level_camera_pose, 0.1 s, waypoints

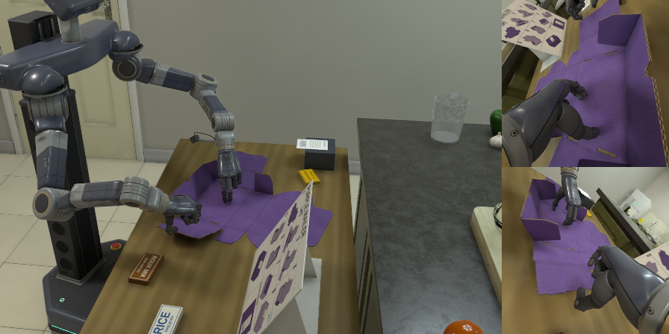R -189 939 1284, 15 98 11, 79 -18 58, 32, tips 16 15 109, 16 79 109, 6 44 74, -10 40 66, -22 39 60. L -85 991 1552, 3 100 0, -16 0 99, 71, tips 16 -4 124, 23 -91 125, 7 -88 125, -10 -40 66, -21 -39 59. Base. Camera 1008, 0 50 87, 100 0 0
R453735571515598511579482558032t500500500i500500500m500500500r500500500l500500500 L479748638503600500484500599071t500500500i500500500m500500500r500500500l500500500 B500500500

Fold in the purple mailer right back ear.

R454735567515598510579482558031t499500499i500499501m500501500r500500501 L478751639502600504484496599057t500497500i499503500m501503502r500500499
